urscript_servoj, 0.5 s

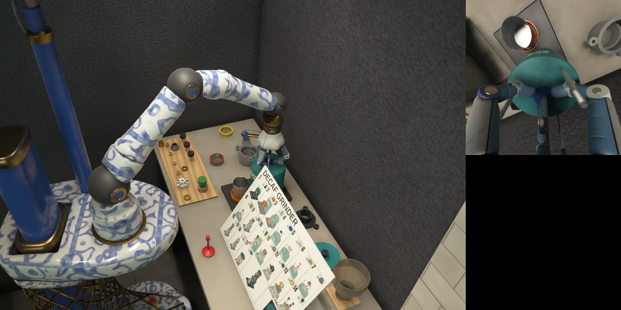R joints -37 45 -13 79 10 58 -26, 546 257 956, 0 -1 -100, 68 73 -1, 26, tips 0 -21 132, 19 11 132, -18 10 132. Torso joints 576. Base. Camera 330 -799 1957, 6 74 -67, 100 -6 2
servoj([-0.6380, 0.7798, -0.2308, 1.3815, 0.1760, 1.0057, -0.4452])
rq_move(208)
set_thumb([0.000, -0.021, 0.132])
set_index([0.019, 0.011, 0.132])
set_middle([-0.018, 0.010, 0.132])
set_torso([0.576])
set_base([0.000, 0.000, 0.0000])

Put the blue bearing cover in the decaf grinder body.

servoj([-0.6377, 0.7847, -0.2288, 1.3908, 0.1769, 0.9904, -0.4456])
rq_move(234)
set_thumb([0.000, -0.020, 0.132])
set_index([0.016, 0.008, 0.131])
set_middle([-0.014, 0.008, 0.130])
set_base([0.000, 0.000, 0.0001])
